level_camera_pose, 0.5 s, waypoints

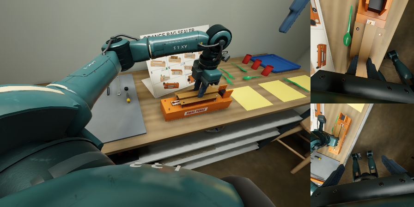R 270 47 198, 0 100 0, 82 0 -57, 110. L 183 324 382, 0 100 0, 26 0 -96, 25. Base. Head 34 46. Camera 432, 0 72 70, 100 0 0
R568512299500600500582500443110 L546581346500600500526500404025 B500500500 E500500

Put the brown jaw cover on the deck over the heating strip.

L546583346500600500526500404000
